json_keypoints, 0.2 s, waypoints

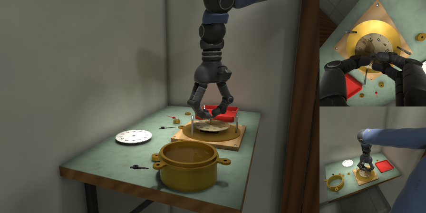R 691 -18 62, 1 0 -100, -2 100 0, 8, tips 0 -17 158, 15 18 161, -15 8 159. Base. Camera 41 374 279, 92 -31 -23, -33 -94 -3
{"arm": {"points": [690.6, -17.9, 182.4, 691.5, -31.7, 62.5, 691.0, -4.2, 62.4], "thumb": [0.0, -16.8, 158.3], "index": [15.2, 18.3, 160.8], "middle": [-15.2, 8.1, 159.0]}, "base": [0.0, 0.0, 0.000]}

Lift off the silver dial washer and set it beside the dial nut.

{"arm": {"points": [690.3, -17.5, 192.3, 691.0, -27.6, 72.3, 690.6, -7.6, 72.3], "thumb": [0.0, -15.1, 157.3], "index": [15.2, 14.4, 159.1], "middle": [-15.2, 7.5, 159.1]}}
